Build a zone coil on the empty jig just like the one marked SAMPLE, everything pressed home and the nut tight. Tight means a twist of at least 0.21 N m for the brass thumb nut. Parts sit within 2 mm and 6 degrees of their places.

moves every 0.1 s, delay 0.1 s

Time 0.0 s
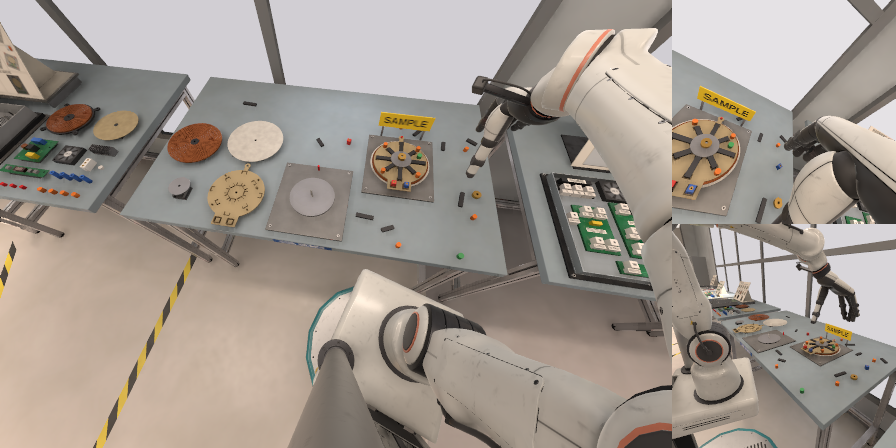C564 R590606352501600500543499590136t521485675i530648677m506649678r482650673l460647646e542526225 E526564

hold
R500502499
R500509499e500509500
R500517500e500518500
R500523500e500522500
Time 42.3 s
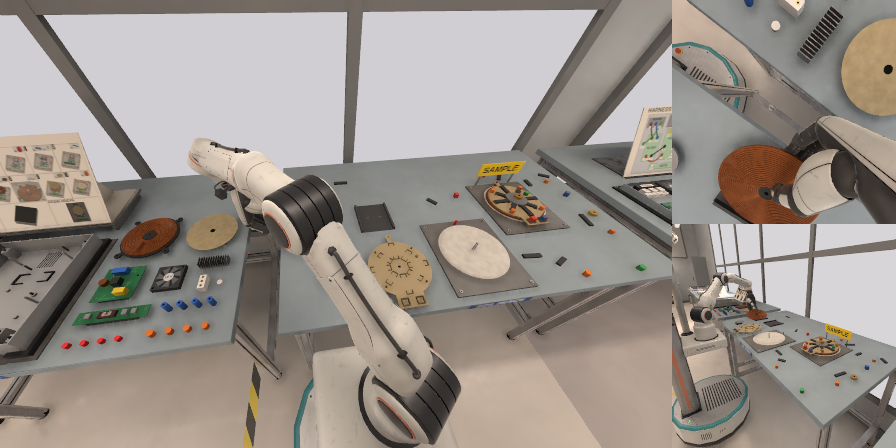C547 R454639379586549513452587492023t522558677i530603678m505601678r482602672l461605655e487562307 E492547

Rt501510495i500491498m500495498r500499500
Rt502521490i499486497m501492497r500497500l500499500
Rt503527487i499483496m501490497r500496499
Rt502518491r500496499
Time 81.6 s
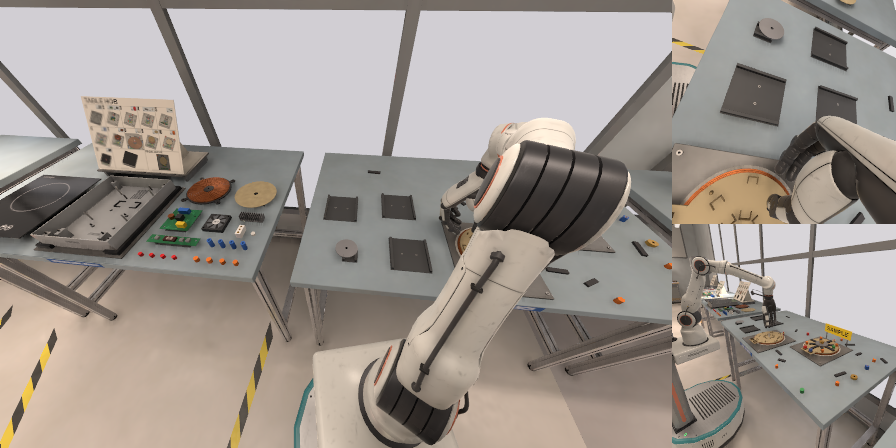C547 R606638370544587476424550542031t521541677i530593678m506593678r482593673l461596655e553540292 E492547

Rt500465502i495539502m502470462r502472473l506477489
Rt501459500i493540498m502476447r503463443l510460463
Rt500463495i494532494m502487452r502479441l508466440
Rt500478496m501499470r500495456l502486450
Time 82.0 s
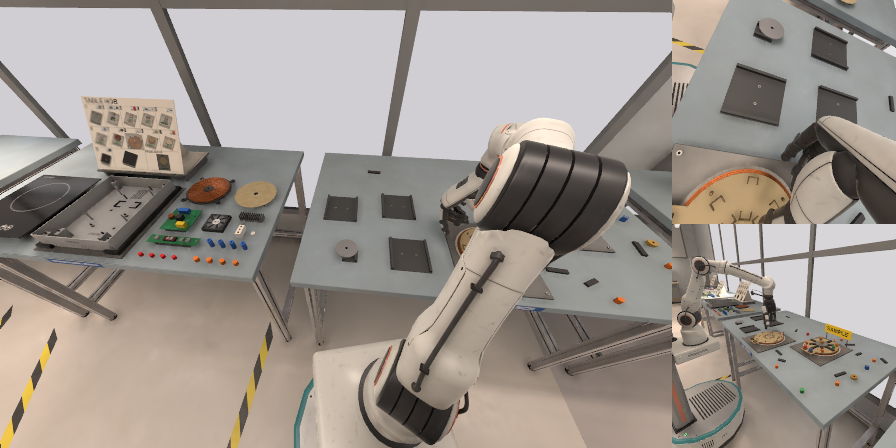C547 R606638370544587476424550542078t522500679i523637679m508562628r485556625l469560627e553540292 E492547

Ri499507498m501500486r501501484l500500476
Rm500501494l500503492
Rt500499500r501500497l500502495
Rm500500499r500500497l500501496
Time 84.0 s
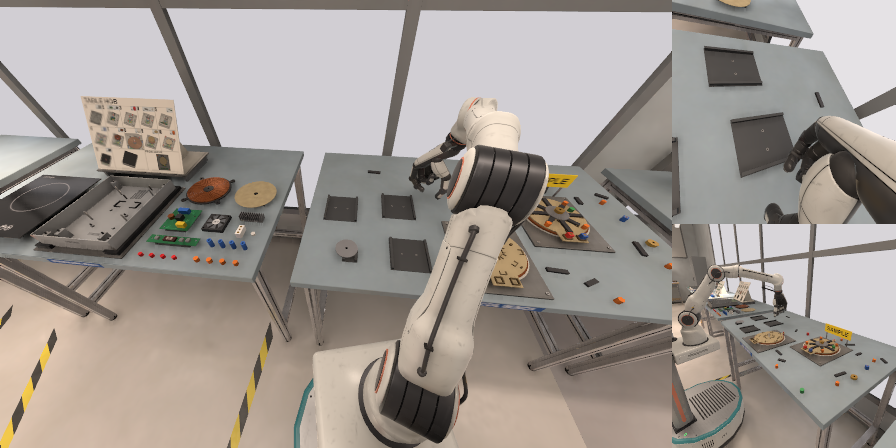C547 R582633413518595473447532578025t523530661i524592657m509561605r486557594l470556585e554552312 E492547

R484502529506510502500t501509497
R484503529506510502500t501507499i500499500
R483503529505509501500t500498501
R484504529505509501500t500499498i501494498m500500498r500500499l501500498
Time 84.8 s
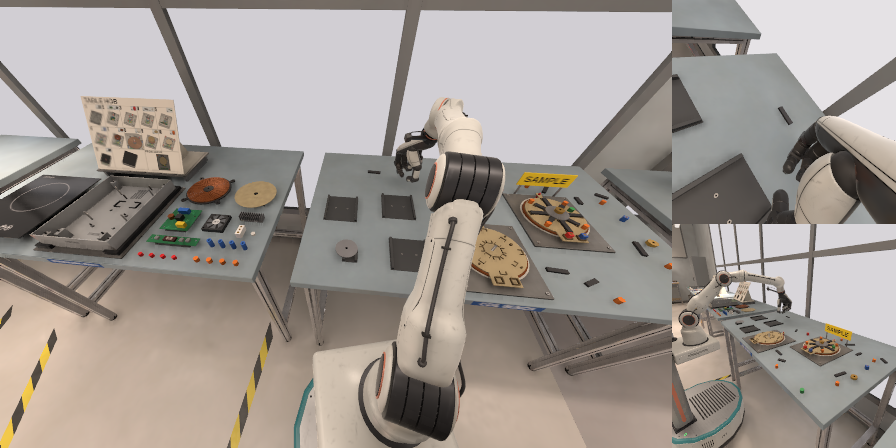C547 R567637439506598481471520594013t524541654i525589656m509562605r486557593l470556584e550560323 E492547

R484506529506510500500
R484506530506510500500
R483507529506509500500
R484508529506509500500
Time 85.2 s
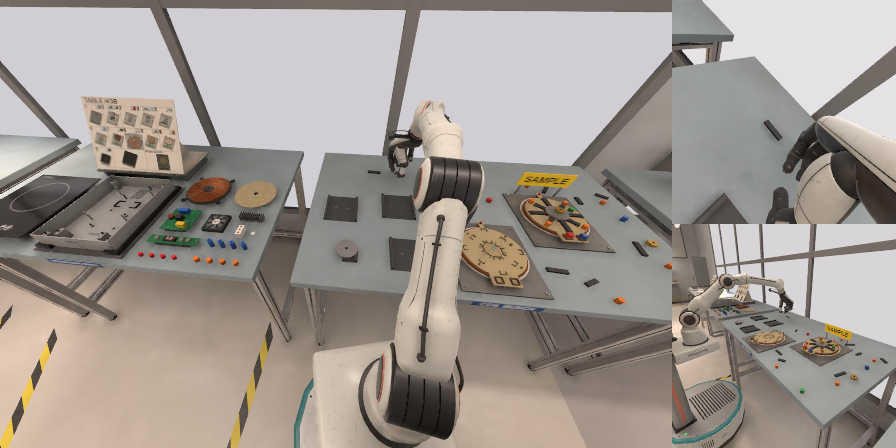C547 R559640452502599487486513598012t525543655i525590657m509562605r486557594l470556585e547566329 E492547

R484508529506510500500
R484509529505510500500
R484509528505509499500
R484510528506509499500
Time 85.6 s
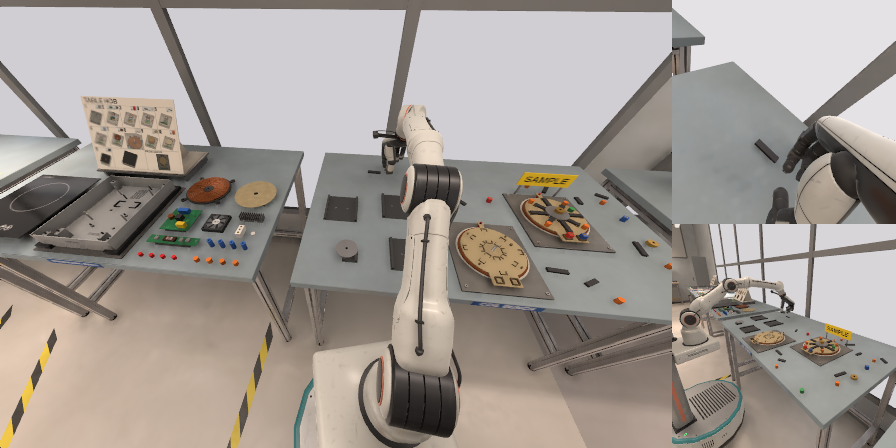C547 R552644465500600493500507600012t525543655i525590657m509562605r486557594l470556585e543575335 E492547

R485510525506509499500
R488511521505507499500
R491510516503505499500
R495509510502503499500
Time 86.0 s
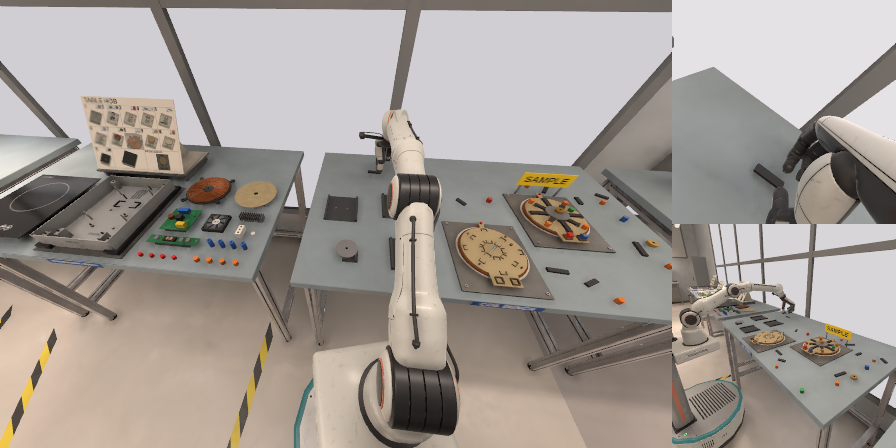C547 R546649476500600499512501599012t525543655i525590657m509562605r486557594l470556585e540584340 E492547

R497506504
hold
R501500499501500500500
hold
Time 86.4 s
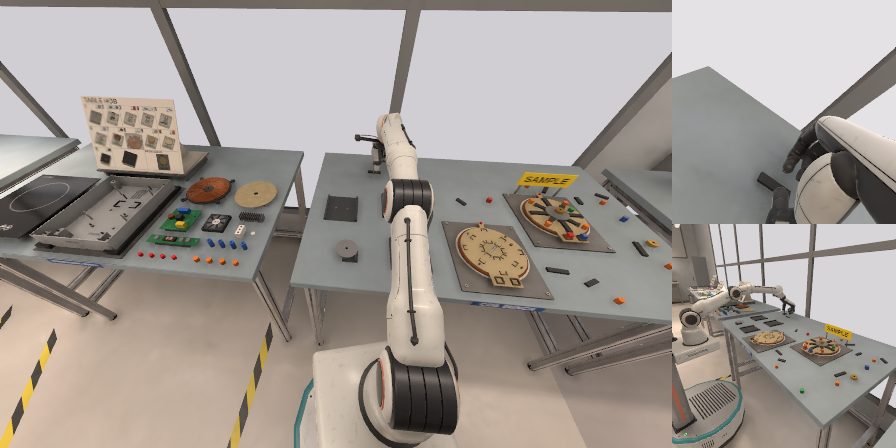C547 R545651478500600500514500599012t525543655i525590657m509562605r486557594l470556585e539585341 E492547

hold
R500505499501501500500
R500511499501502500500
R500513499
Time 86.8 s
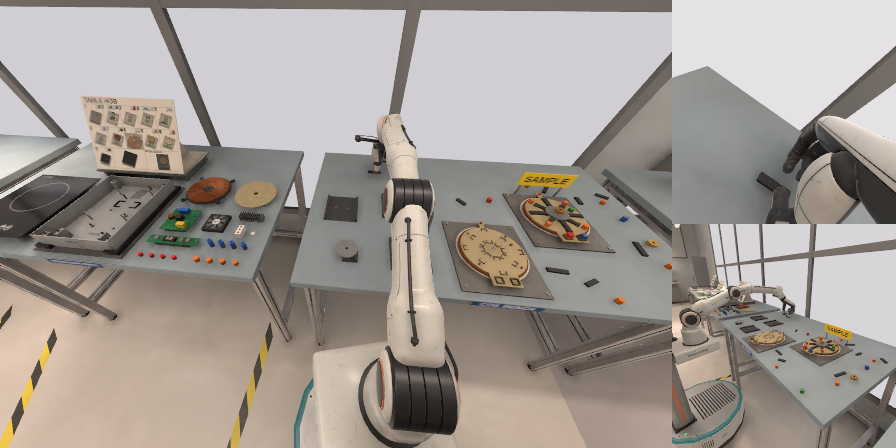C547 R545653478500600501515499599012t525543655i525590657m509562605r486557594l470556585e539584341 E492547

R500510499
R500507499
R500505499
R500502499
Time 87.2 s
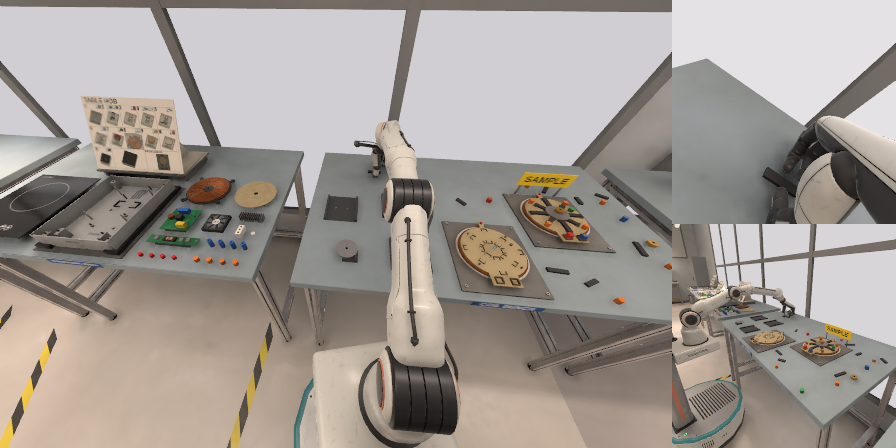C547 R545657478500600501515499599012t525543655i525590656m509562605r486557594l470556585e539585341 E492547

Ri499501500
hold
hold
R500500499t499504500i500496501
R500499499t500505500
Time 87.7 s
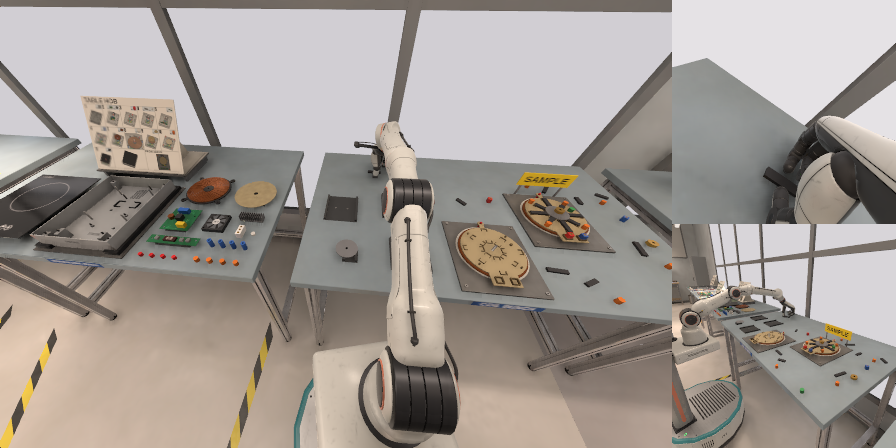C547 R545657478500600501515499599010t524544655i525589656m509562605r486557594l470556585e539585341 E492547

Ri501496501
Rt500503500i500495500
Rt500502500i501495500
Rt500503500i500495500
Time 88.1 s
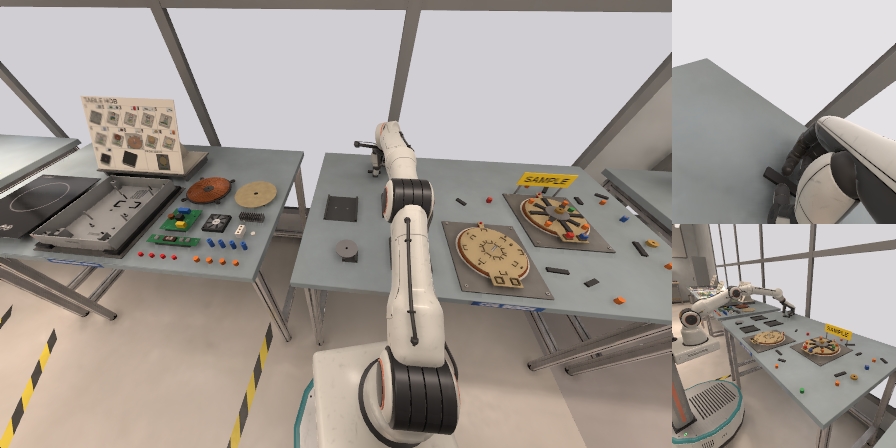C547 R545657478500600501515499599002t524549655i525583657m509561605r486557594l470556585e539585341 E492547

Rt500503499i500495500
Rt500501499i500498499l500500499
Rt501505497i501495497m500500497r500501497l500500497
Rt501510495i502491495m500500495r500500496l501500496
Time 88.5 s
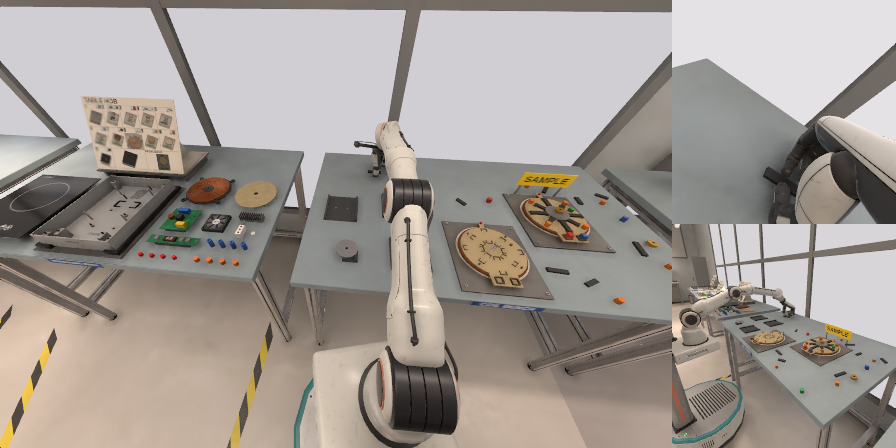C547 R545657478500600501515499599000t524550654i526581656m509561604r486557593l469556584e539585341 E492547

Rt501510495i502490495r500500496l501501496
R500497499t501511495i502489495m500500495r500500496l501501496
R501494498m500500496r500500496l501501497
R505489491m500500496r500501496l501501497
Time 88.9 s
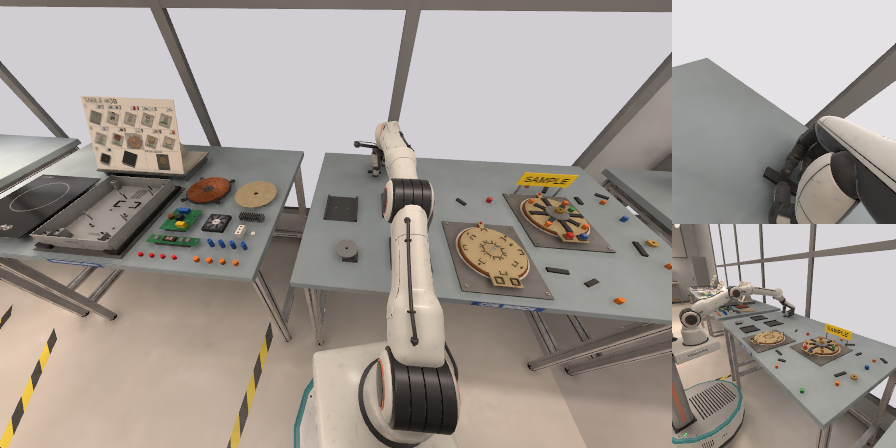C547 R545657478500600501515499599000t524550654i526581656m509562597r486557587l470557579e539584341 E492547

R510484482m500500496r500501496l500501497
R516482471m500500496r500501496l500501497
R521484462m500500496r499501496l500501497
R526486454m500501497r499501497l500501497
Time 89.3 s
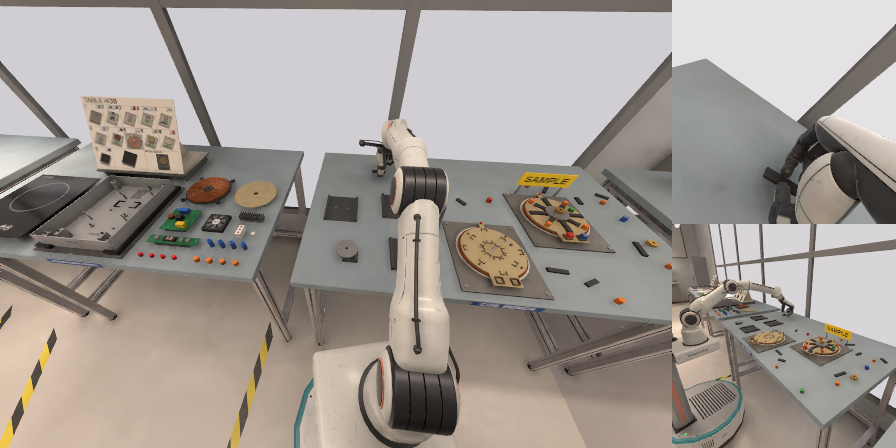C547 R552651467501600502515498599000t524550654i526581656m509562592r486558582l470558575e541568331 E492547

R529486449
R530487446m500502498r500502498
R530489447499499500500
R531490446
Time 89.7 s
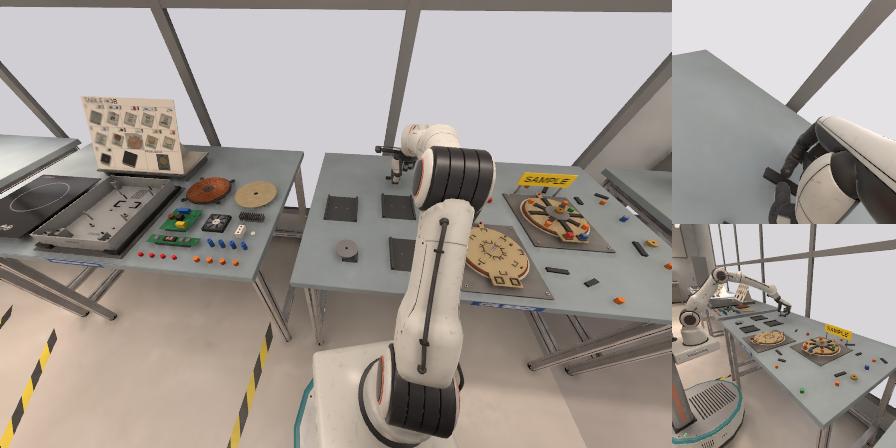C547 R565646445501600503515497599001t524550654i526581656m509564589r486560580l469559573e545550313 E492547

R531491446
R531492446
R531494446
R531494446498499501500
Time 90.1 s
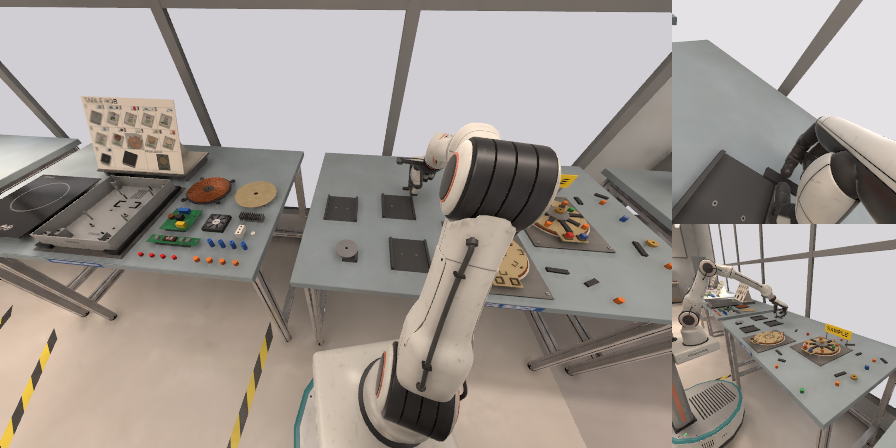C547 R578642422501600503515497599001t524550654i526581656m509564589r486560580l469559573e546540296 E492547

R531495446
R531497446498499500500
R531498445
R530499446
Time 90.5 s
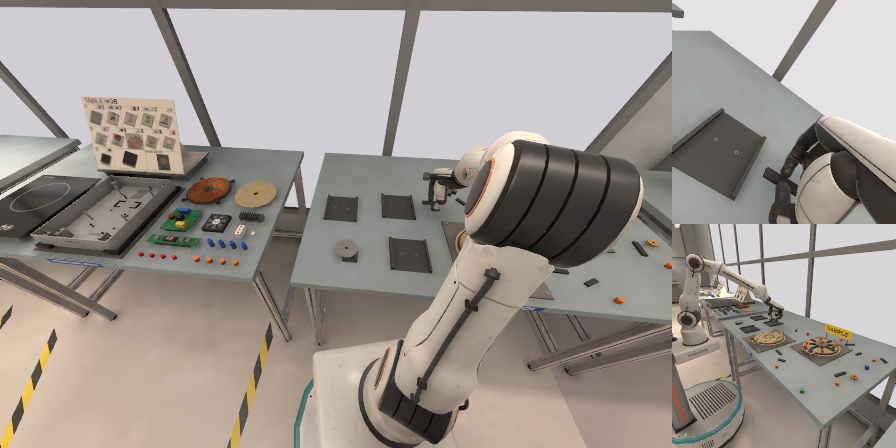C547 R592641399501600503514497599001t524550654i526581656m509564589r486560580l469559573e546535282 E492547

R531500446
R531502447498499500500
R531505447
R530508449
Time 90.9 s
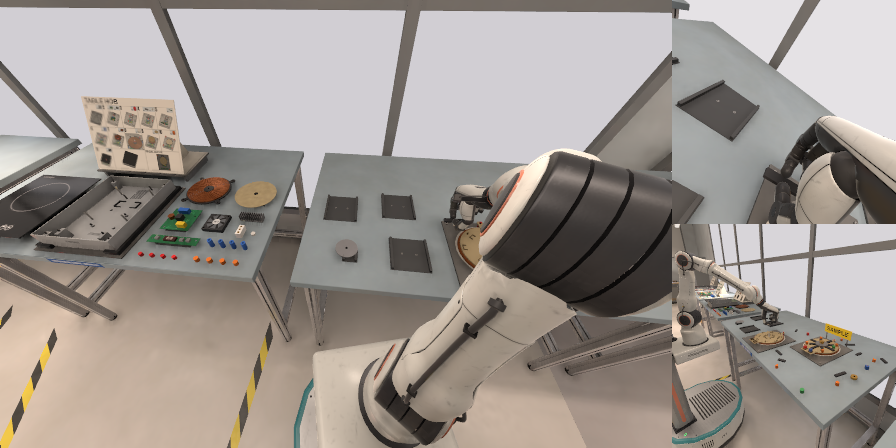C547 R605643376501600503513497599001t524550654i526581656m509564589r486560580l469559573e544533272 E492547

R527511454498499501500
R521512465
R513510478
R506506489
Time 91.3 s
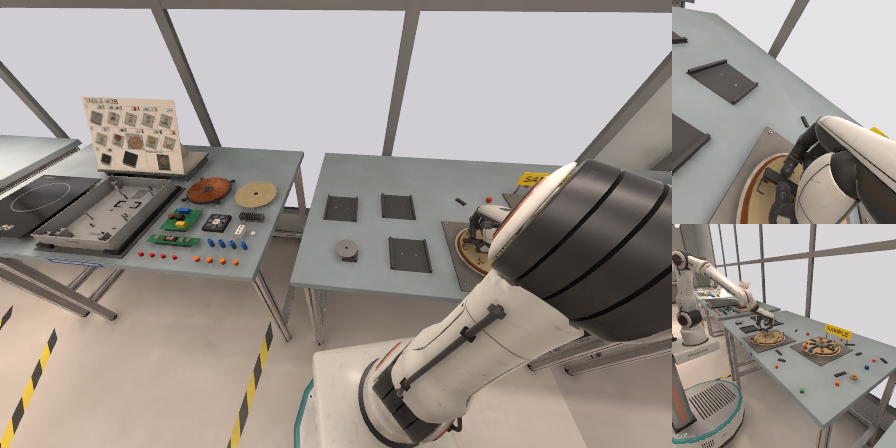C547 R614647361500600502512498599001t524550654i526581656m509564589r486560580l469559573e545533270 E492547

hold
hold
hold
hold
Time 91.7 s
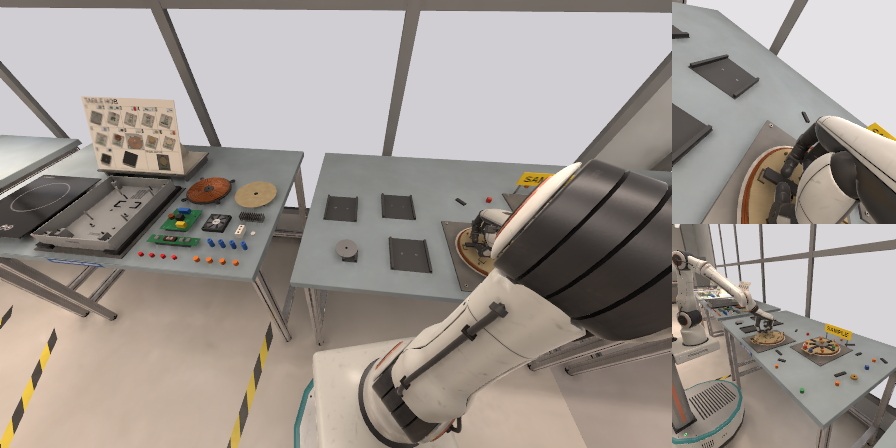C547 R615648360500600501512499599001t524550654i526581656m509564589r486560580l469559573e546533270 E492547

R500499500
R500499501
hold
hold
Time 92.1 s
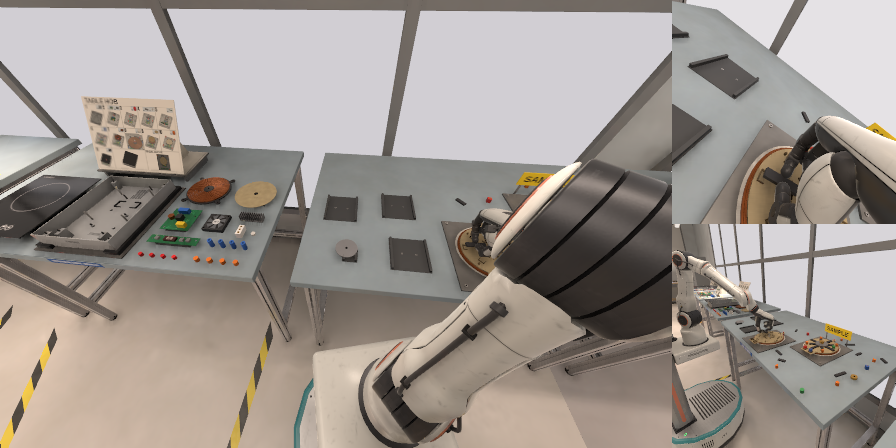C547 R615648360501600501512499599001t524550654i526581656m509564589r486560580l469559573e546533270 E492547

hold
R500501500500501500500
R500502500500502499500
R499503500
R499504500500501500500
R500505500
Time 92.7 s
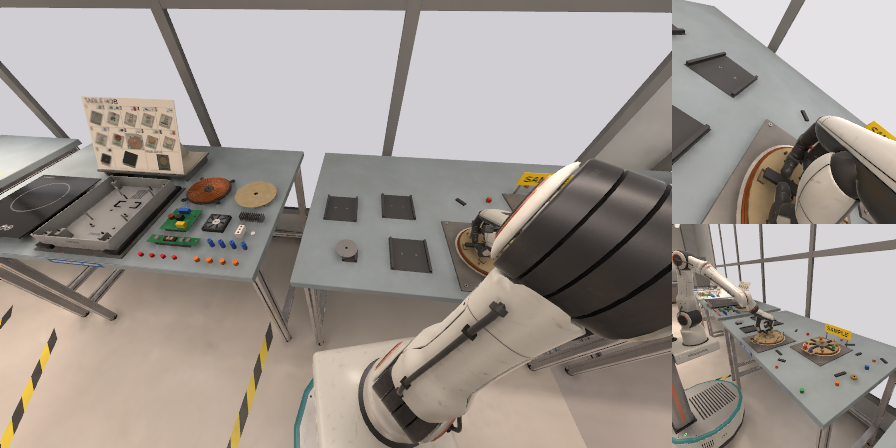C547 R615649360501600501514499599001t524550654i526581656m509564589r486560580l469559573e546533271 E492547

R500505500
R499504499
R499503499
hold
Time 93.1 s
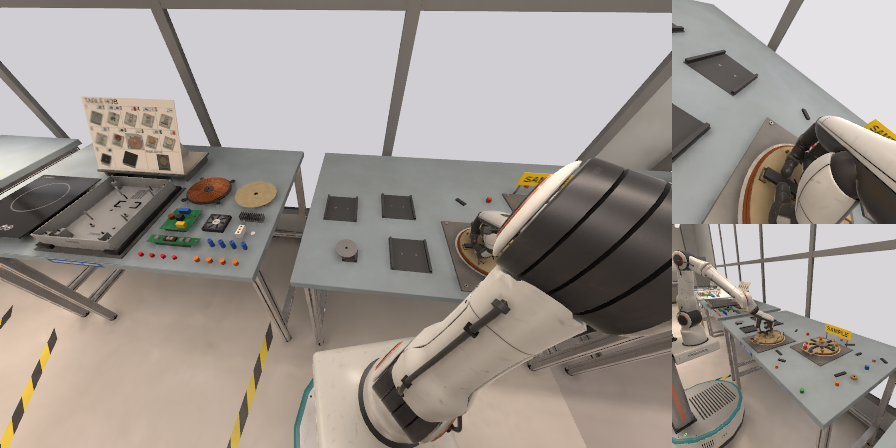C547 R615651360501600501514499599001t524550654i526581656m509564589r486560580l469559573e547533271 E492547

hold
R499501499
R499498499
R499495500
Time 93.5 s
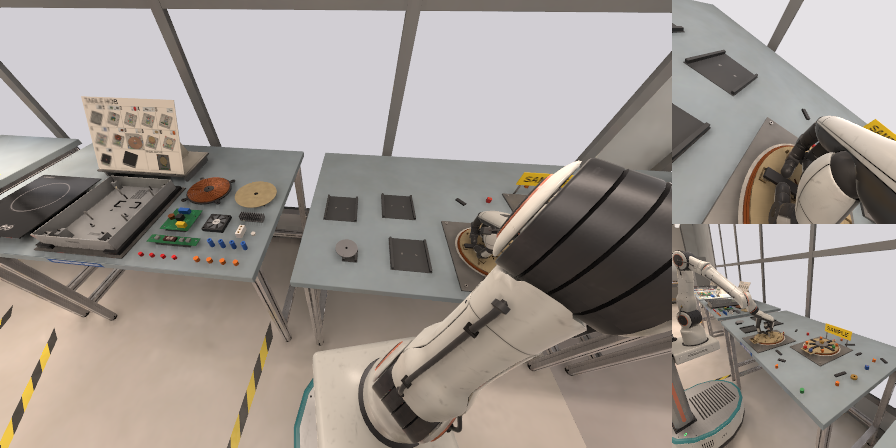C547 R615650360501600501514499599001t524550654i526581656m509564589r486560580l469559573e547533271 E492547

R500492500
R500492500
R500493500
R500495500
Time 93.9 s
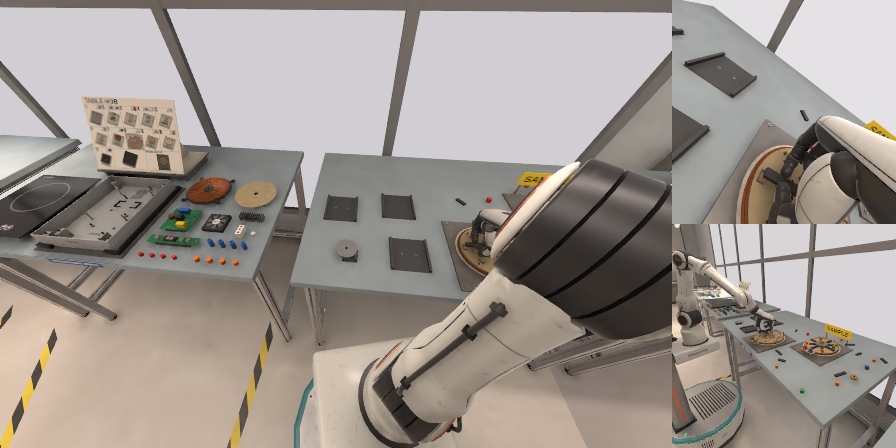C547 R615648360501600501514499599001t524550654i526581656m509564589r486560580l469559573e545533270 E492547

Rt502511496i502489494r499501499
hold
hold
R499501499
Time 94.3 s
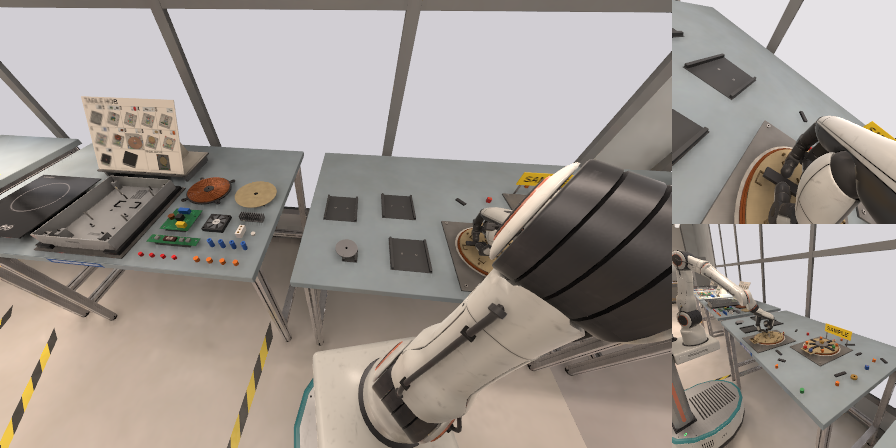C547 R615647360501600501514499599001t525550655i526581656m509564589r485561580l469559572e545533270 E492547

R499502499
R499503500
R500503500
R499504500
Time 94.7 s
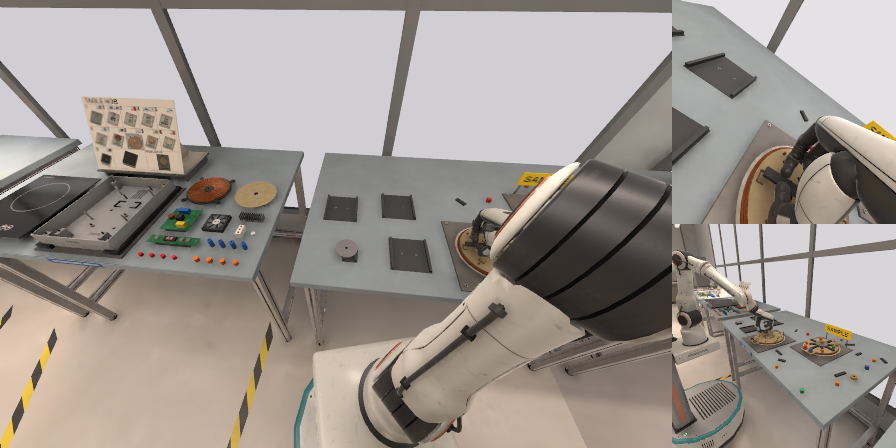C547 R615648360501600501514499599001t525550655i526581656m509564589r485561579l469559572e546533270 E492547

R499504499
R499505499
R500505499
R500504500
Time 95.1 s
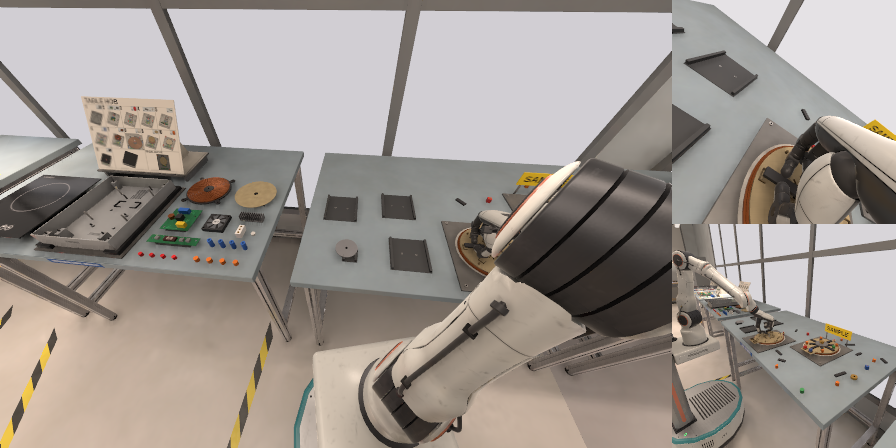C547 R615650360501600501514499599001t525550655i526581656m509564589r485561579l469559572e547533271 E492547

R499503500
hold
hold
R500499500
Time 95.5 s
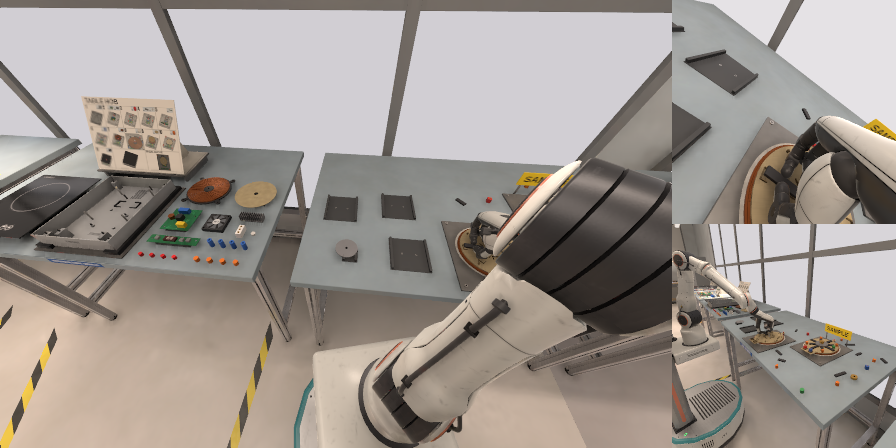C547 R615651360501600501514499599001t525550655i526581656m509564589r485561579l469559572e547533271 E492547

R500497500
R499494500
R499492500
R499492500
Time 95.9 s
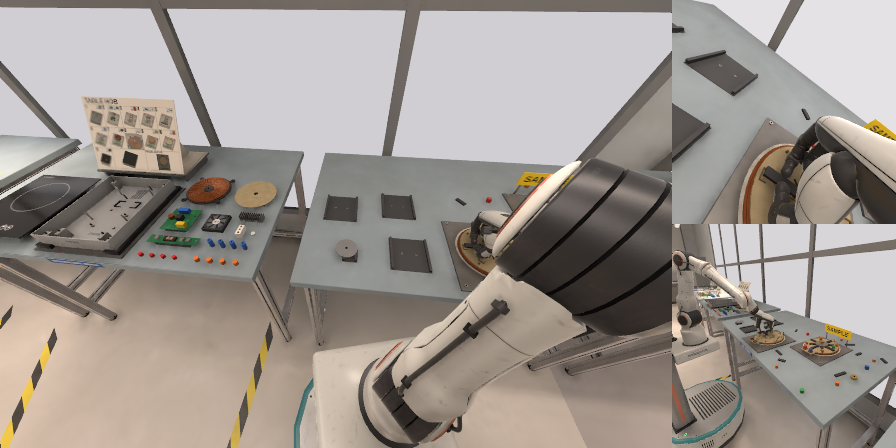C547 R615649360501600501514499599001t525550655i526581656m509564589r485561579l469559572e546533270 E492547

R500494499
R500496499
hold
hold
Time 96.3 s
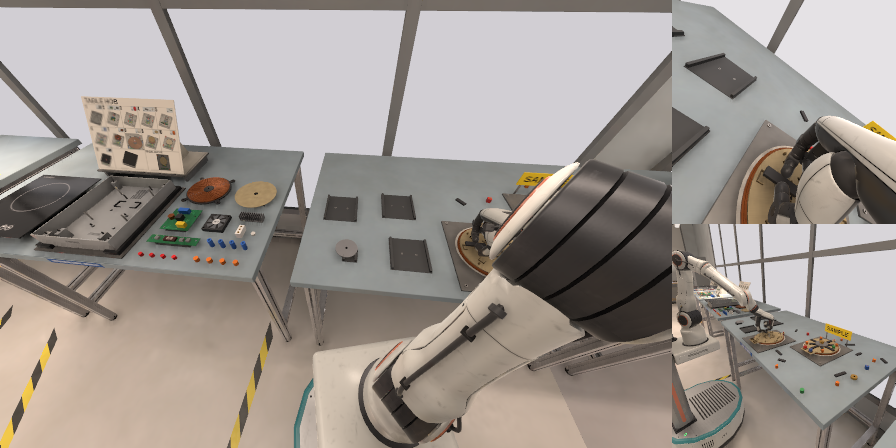C547 R615647360501600501514499599001t525550655i526581656m509564589r485561579l469559572e545533270 E492547

hold
R498500501
R497500501
R496501501
R496501500
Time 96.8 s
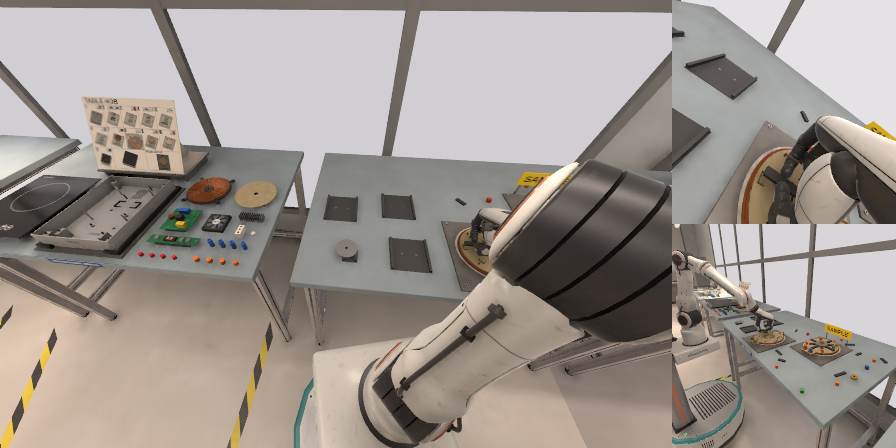C547 R614648360501600501514499599001t525550655i526581656m509564589r485561579l469559572e545533270 E492547

R497502500
R497502500
R498503500
R499504500
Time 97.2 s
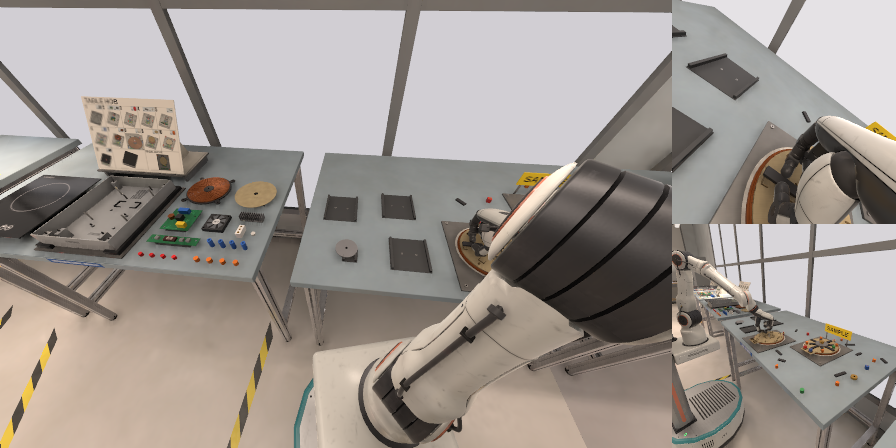C547 R613649361501600501514499599001t525550655i526581656m509564589r485561579l469559572e545533270 E492547

R500505499
R500504499
R500503500
R499503500
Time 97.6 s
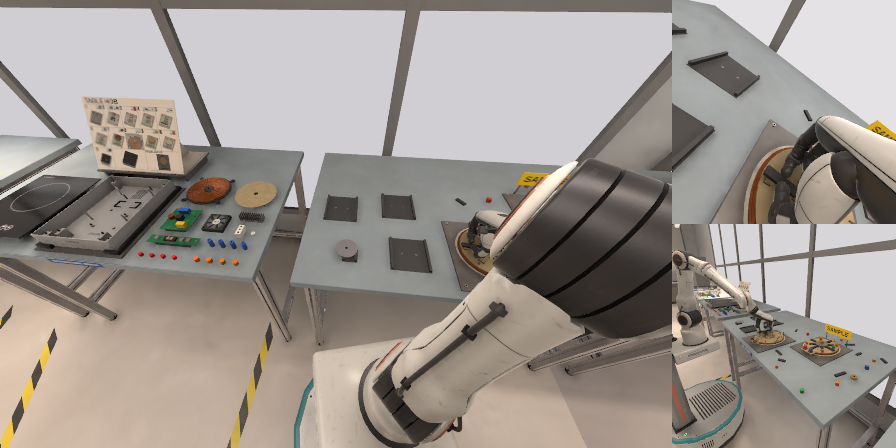C547 R613651361501600501514499599001t525550655i526580656m509564589r485561579l469559572e546533271 E492547

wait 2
Rt500506497i501494497
Rt500501500i500499500
Rt500499500i500501500
Rt500498500i500502500
Rt500498500i500503500
Rt500497500i499503500
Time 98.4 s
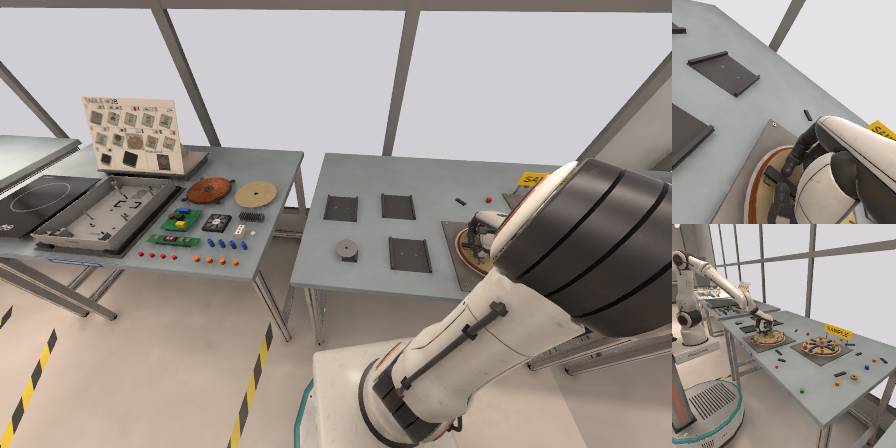C547 R613651361501600501514499599004t525548655i526582656m509564589r485561579l469559572e546533271 E492547

Rt500493500i499508500m500499506r500500504l501498503
Rm500499508r500498505l501496505
Rt499497500m500500508r500497510l500499506
Rm500500508l500499504
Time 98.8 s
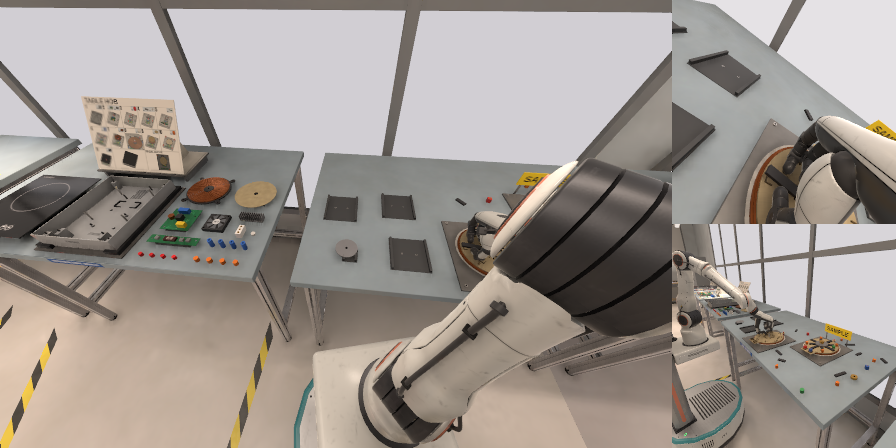C547 R613651361501600501514499599013t525542655i525589656m509563595r486560583l469557576e546533271 E492547

Ri499501501m500499507r500501505
R500499500t500501500m500499505r500500503l501500502
Rr500500503l501500502
Rm499500502l501500502
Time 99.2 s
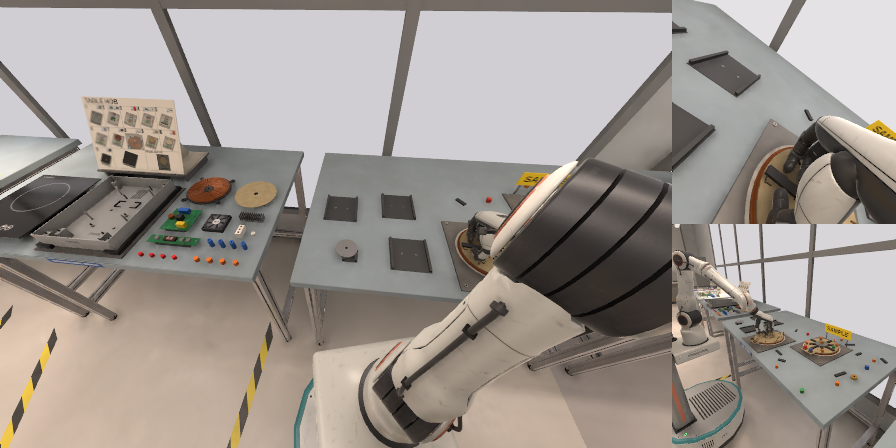C547 R613651361501600501514499599013t524542655i524591657m509562604r486558592l469556581e546533271 E492547

Rr500499502l500500502
Rm500500501l500500503
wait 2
Rt500505500i501495500l501500501
hold
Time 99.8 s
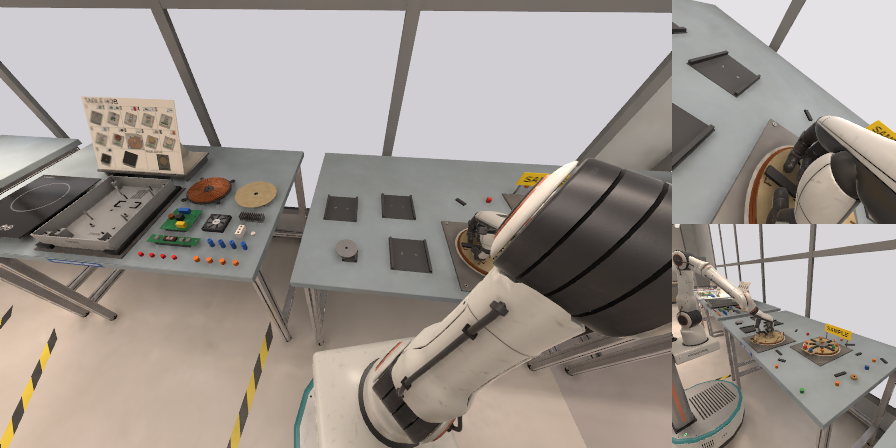C547 R613651361501600501514499599012t524543655i524591657m509562605r486557594l469556584e546533271 E492547

Ri501495500
Rt500502500i500495500
Rt500502500i500495500
Rt500503500i500495500
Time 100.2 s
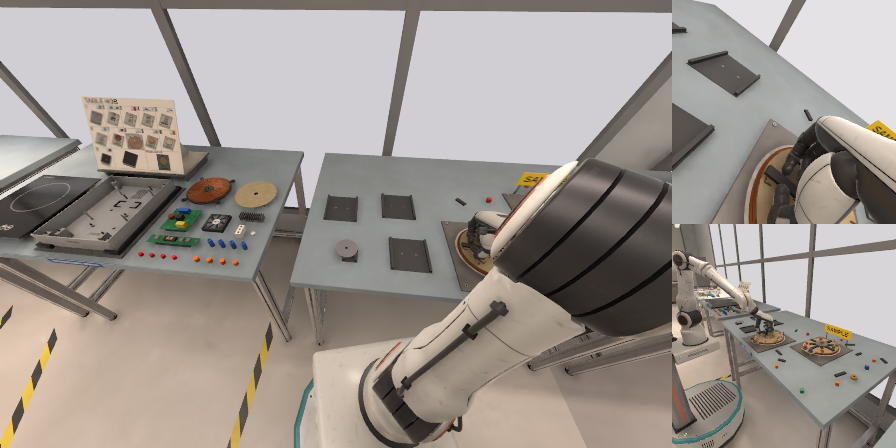C547 R613651361501600501514499599004t525548655i525584657m509562605r486557594l470556585e546533271 E492547

Rt500498500i501495500
Rt500501499i500498499r500500499l500500499
Rt501506497i501495497m500500496r500501496l500500497
Rt501512495i501492495m500499495r500500496l501500496
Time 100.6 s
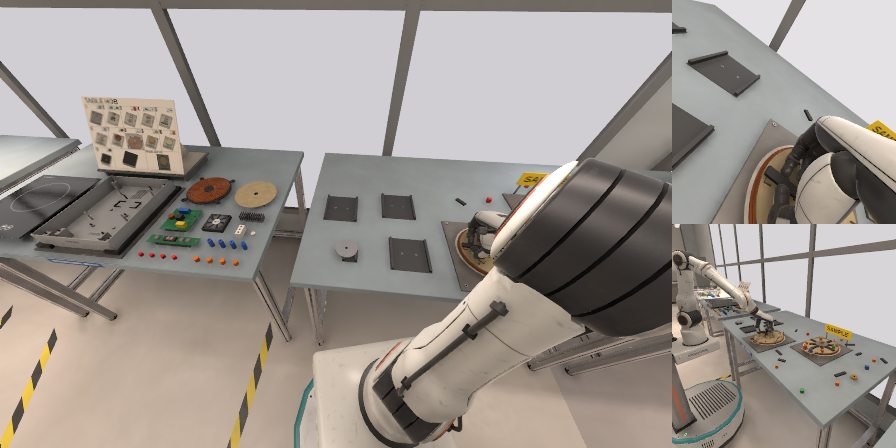C547 R613651361501600501514499599002t524548655i526581657m509562605r486557594l470556584e546533271 E492547

Rt501512495i502491495m500500495r500500496l501501496
Rt501512495i502489495m500500495r500500496l501501496
Rm500500495r500500496l501501497
Rm500500496r500501496l501501497
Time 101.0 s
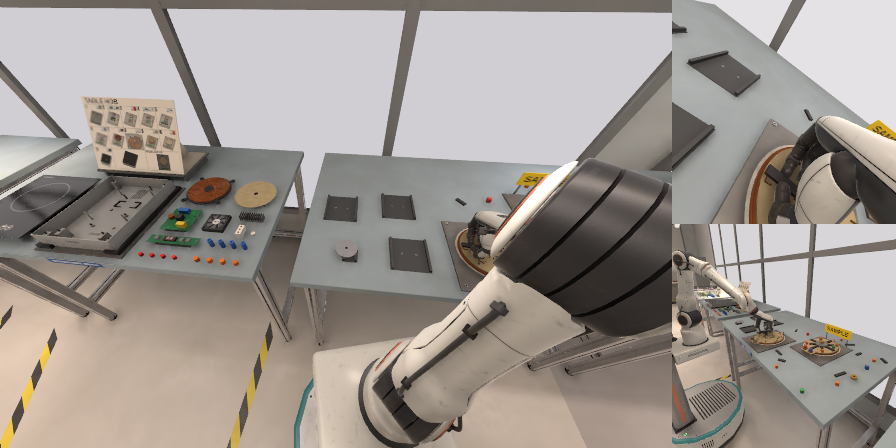C547 R613651361501600501514499599000t525550654i526580656m509562599r486557588l470557579e546533271 E492547

Rm500500496r500501496l500501497
R500498500m500500496r500501496l500501497
R499496500m500500496r500501496l500501497
R499494500
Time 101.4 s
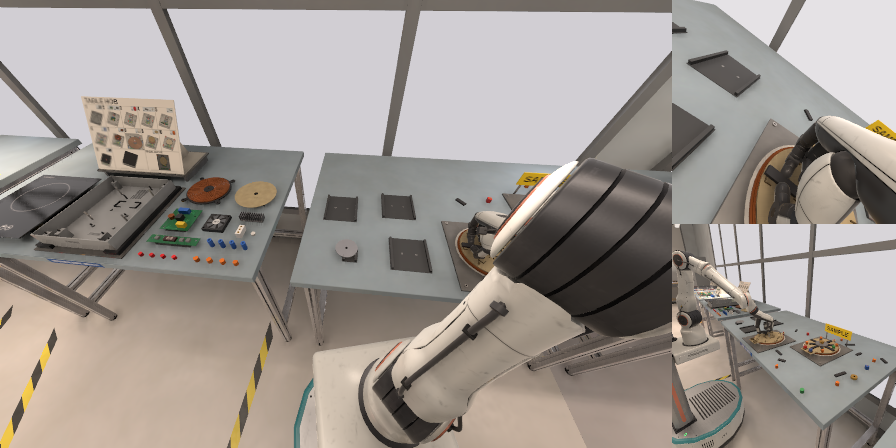C547 R613651361501600501514499599000t525550654i526580656m509562592r486558583l470558575e546533271 E492547

R499493500m500502498r499502498l500501498
R500494500
R500494499
R500496499m500501499r500502499
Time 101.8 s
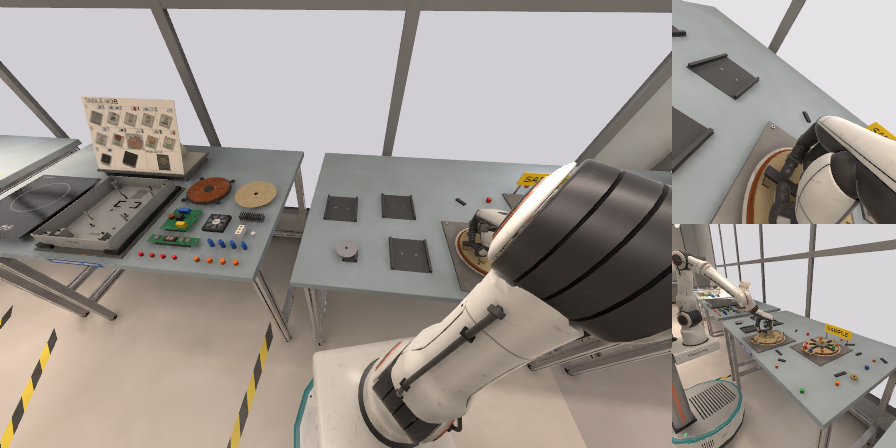C547 R613649361501600501514499599000t524550654i526580656m509563590r486560580l469560573e545533270 E492547

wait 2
R499499500
R499499500
hold
R501500499500498500500
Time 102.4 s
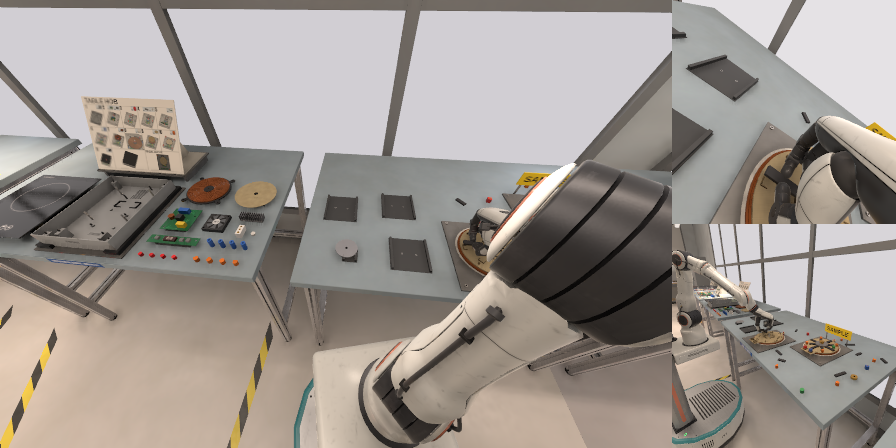C547 R613648361501600501514499599001t524550654i526580656m509564589r486561580l469560572e544533269 E492547

R503501498500497500500
R504501498500497500500
R503502498
R502503499500498500500
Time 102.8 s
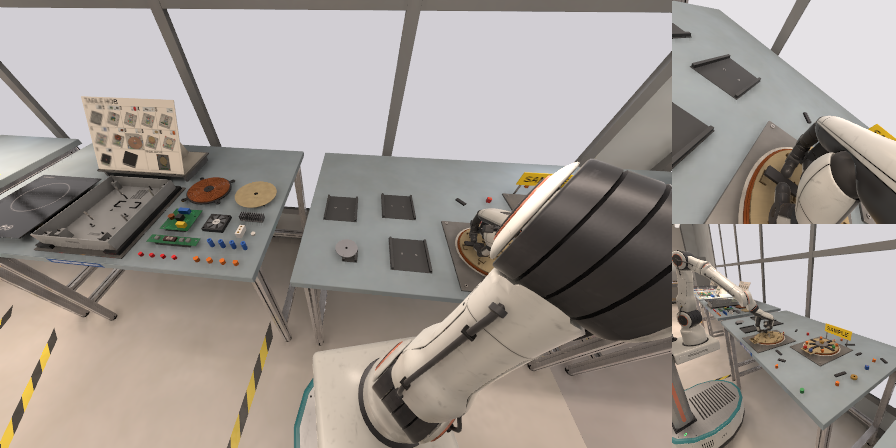C547 R614648360501600501511499599001t524550654i526580656m509564589r486561580l469560572e546533270 E492547

R501504499
R500505500
R499505499
R499504500
